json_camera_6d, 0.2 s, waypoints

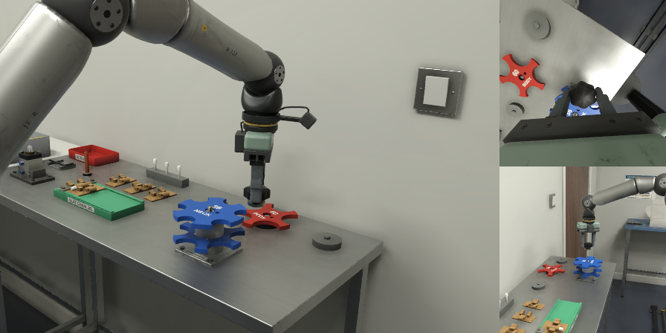R 14 47 946, -4 96 28, -10 28 -96, 48. Base. Camera 465, 4 -96 -29
{"arm": {"position": [0.014, 0.047, 0.946], "rotation": [0.994, 0.068, -0.080, -0.096, 0.280, -0.955], "gripper": 0.048}, "base": [0.000, 0.000, 0.000]}

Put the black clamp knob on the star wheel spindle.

{"arm": {"position": [-0.006, 0.042, 0.953], "rotation": [0.981, -0.014, 0.194, 0.190, 0.287, -0.939], "gripper": 0.038}, "base": [0.000, 0.000, 0.000]}
